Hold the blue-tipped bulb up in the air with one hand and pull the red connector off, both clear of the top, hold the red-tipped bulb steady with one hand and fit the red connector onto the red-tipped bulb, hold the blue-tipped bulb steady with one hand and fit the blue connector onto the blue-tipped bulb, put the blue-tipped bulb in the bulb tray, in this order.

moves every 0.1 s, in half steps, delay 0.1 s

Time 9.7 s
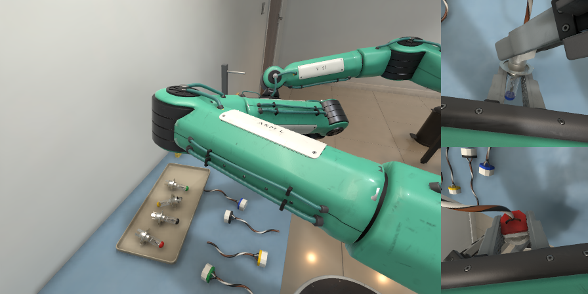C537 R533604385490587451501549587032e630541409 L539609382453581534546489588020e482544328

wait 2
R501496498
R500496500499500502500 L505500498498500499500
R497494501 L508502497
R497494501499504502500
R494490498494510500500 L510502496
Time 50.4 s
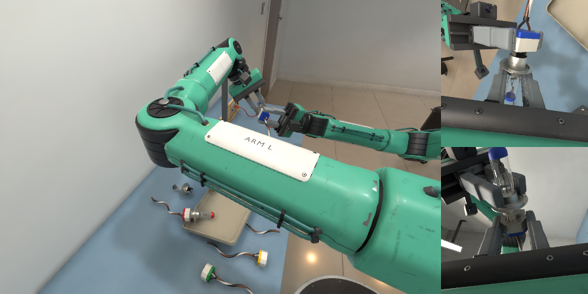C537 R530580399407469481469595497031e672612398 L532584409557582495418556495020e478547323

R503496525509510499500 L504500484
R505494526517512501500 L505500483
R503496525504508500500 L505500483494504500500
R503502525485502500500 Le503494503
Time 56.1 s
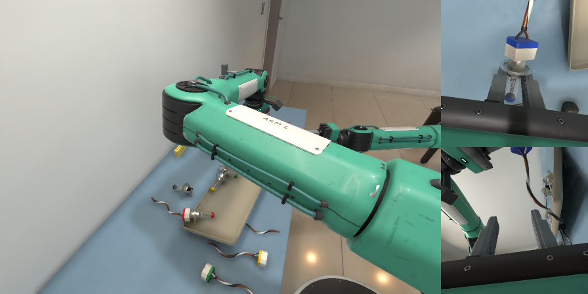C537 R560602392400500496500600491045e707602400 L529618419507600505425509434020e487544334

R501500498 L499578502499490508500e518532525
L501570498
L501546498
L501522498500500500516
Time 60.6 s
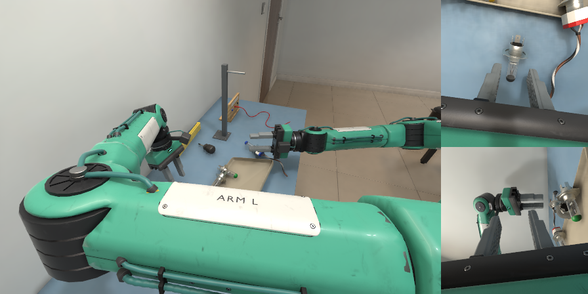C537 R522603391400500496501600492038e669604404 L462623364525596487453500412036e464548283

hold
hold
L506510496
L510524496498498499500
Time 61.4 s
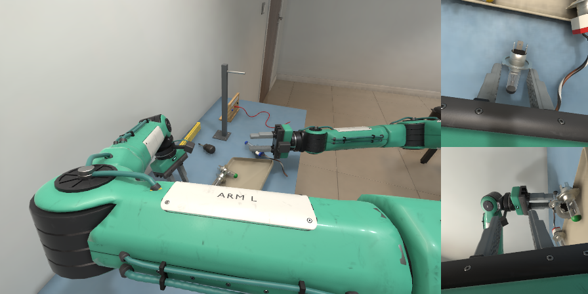C537 R522603391400500496501600492038e669604404 L465633363525596486454499411036e464550284

L505510498
L503502499500500500500
L503498499
L503498497500500500464
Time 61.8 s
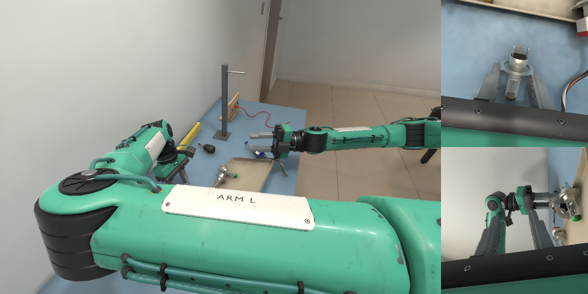C537 R522603391400500496501600492038e669604404 L466634363526596486454500411036e464551284

hold
hold
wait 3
L503480499
L502460501
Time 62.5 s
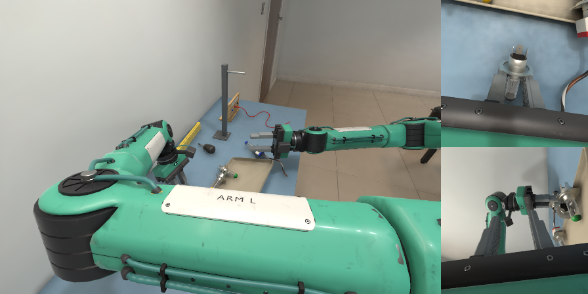C537 R522603391400500496501600492038e669604404 L466634363526596486454500411020e464551283

L507432505501498503500
L517414511500494504500
L539422527501484509500e502470512
L561444542503476514500e504474523
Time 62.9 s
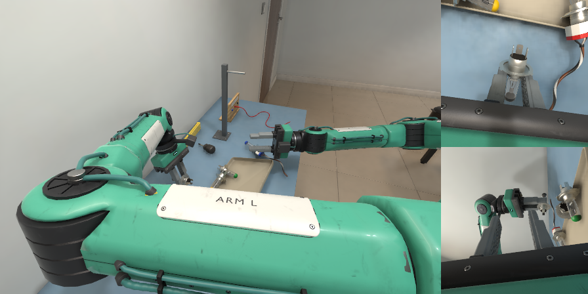C537 R522603391400500496501600492038e669604404 L468620365524596488457500410020e464546282

L575460554504470517500e506476533
L576468557504468517500
L574468556506468518500
R501496498 L573468554505470519500
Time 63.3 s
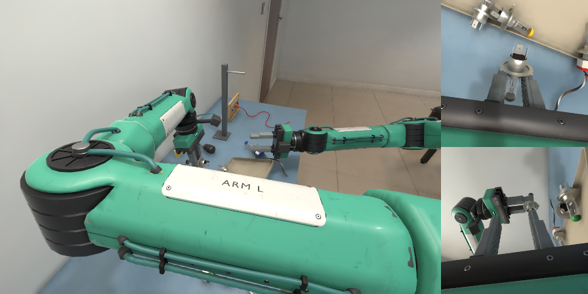C537 R522603391400500496500600491038e669604404 L482613376514599494478498403020e466541290

R490496498 L574470552506470518500
R477496497 L570472550504470517500
R468498498 L555478540504478512500e518478555
R470498499500502500500 L537484526503486508500
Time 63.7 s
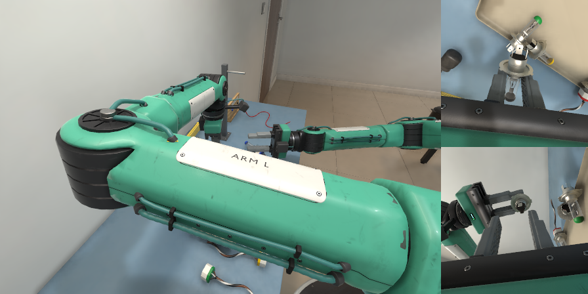C537 R519602391400500496500600491038e665604403 L496607387502600499499499400020e469537301

R484496498 L520490510503492503500
hold
R503496499 L503496499
hold
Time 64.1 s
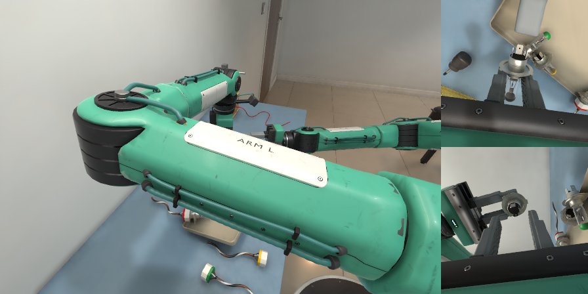C537 R515602391400500497500600491038e662604403 L499606389500600501504501400020e470535303

R500498500
R491498501
R478498500 L503498499
R464498498
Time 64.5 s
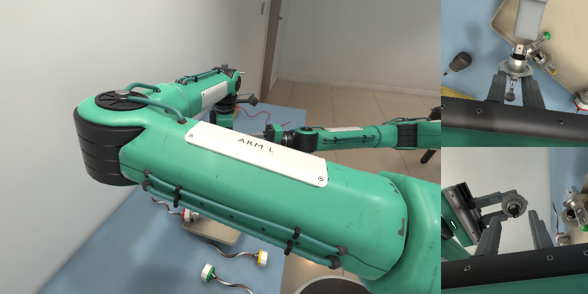C537 R513602391400500497500600491038e660604402 L499606389500600500504500400020e470535303

R456498497
R462496497500502500500
R477498499
R491498501 L504496500499500502500
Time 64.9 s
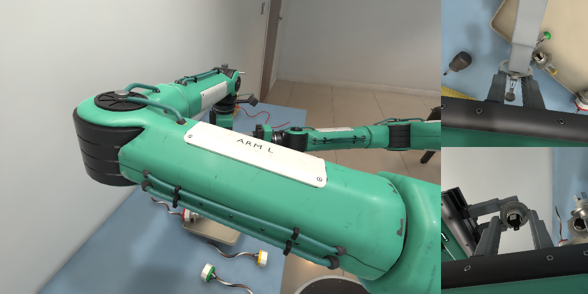C537 R505602391400500497500600491038e652603401 L499606389500600500504500400020e470535303

R500498500
hold
R503498499499500502462
hold
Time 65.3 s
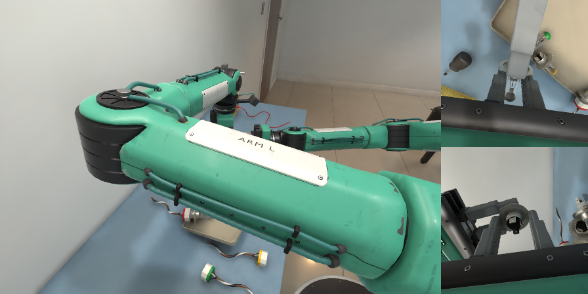C537 R504602391400500497500600491024e652604400 L500606390499600500504500400020e470535303

hold
R503496499
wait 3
L503498499500500500516
hold
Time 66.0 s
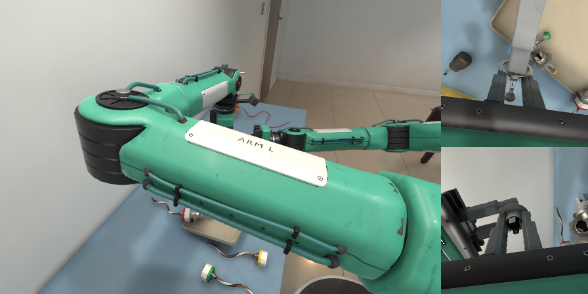C537 R504602391400499497500600491020e652604400 L500606389500600500504500400020e470535303

hold
hold
L503494499
R504498500494502498500 L503478497
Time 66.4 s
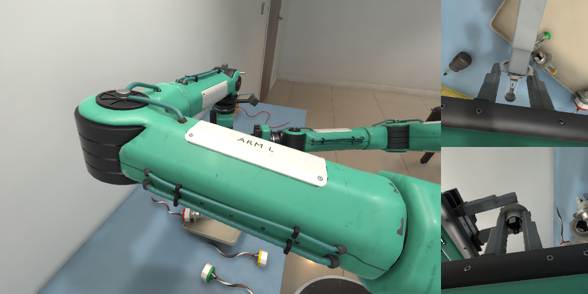C537 R504602391400499497500600491020e652604400 L500605389500600500504500400036e470535303

R504498502489504495500 L503458497500502500500
R506498502479506494500 L506448492501510498500
R506500502469508492500 L511452483502522496500
R506502502463510489500 L515476478502532496500
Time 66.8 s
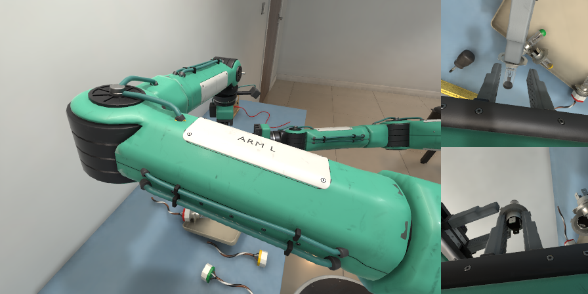C537 R505603391400504501504597476020e652602401 L501597388501600501496501400036e469533301

R507500505463510489500 L517498475504538495484e493504480
R507500505463510489500 L518512473502540494500e493506480
R507500505463510489500 L518510473502540494500
R506500502463510489500e495494502 L518510473502540494500
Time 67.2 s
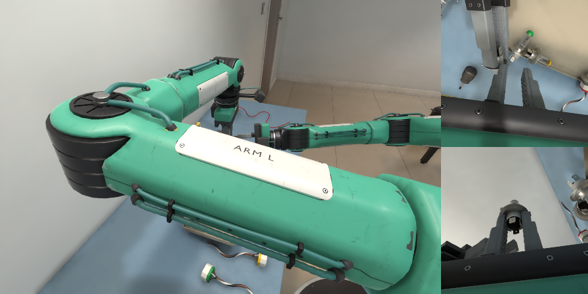C537 R505603393401513507508587451020e651599403 L504598383505600502468503405020e468534296

R506500502465510490500 L518512473502540494500
R506500500465510490500 L518512473502540494500
R507500503463512489500 L520512473503540493500
R507500503463512489500 L518510473505540493500
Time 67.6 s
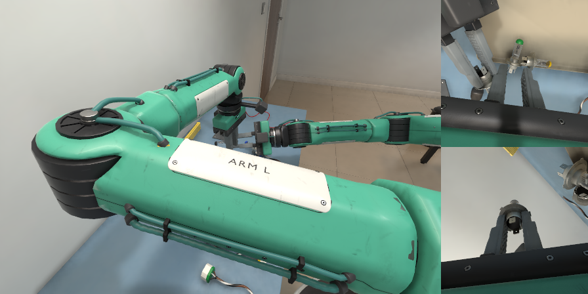C537 R506604393403522510509570429020e651598404 L507601377510599502442507419020e466537291

R506502500463510489500 L518510473504540495500
R506500500463510491500 L518512471502540494500
R507500503463510491500e495486507 L518512471502540494500
R507500503463510489500 L518512473502540494500
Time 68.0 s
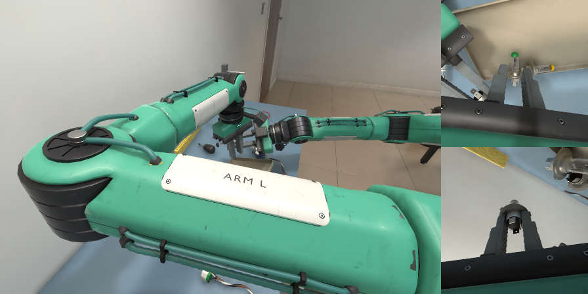C537 R507604394406532509507548412020e650597404 L510603371515599501422512439020e465540287

R508500501465510490500 L518510473502540494500e497502486
R507500499465510490500 L518510471502540494500
R507500499463510489500 L518510471504540495500
R506498500463510489500 L516510472504538495500
